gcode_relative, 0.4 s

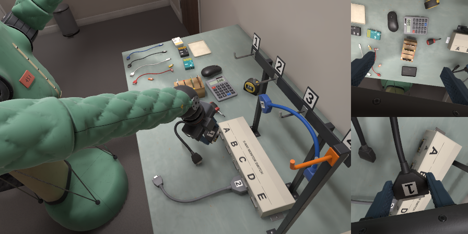R 773 -369 142, 38 9 -92, 68 64 34, 54. L 898 6 473, 0 0 -100, 0 -100 0, 110. Camera 651 -833 775, 2 67 -74, 98 -17 -12

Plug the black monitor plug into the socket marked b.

T1 G91 G1 X1.3 Y-12.4 Z-19.7 A-3.6 B5.8 C14.9 S40.8
T2 G91 G1 X0.1 Y0.1 Z-0.1
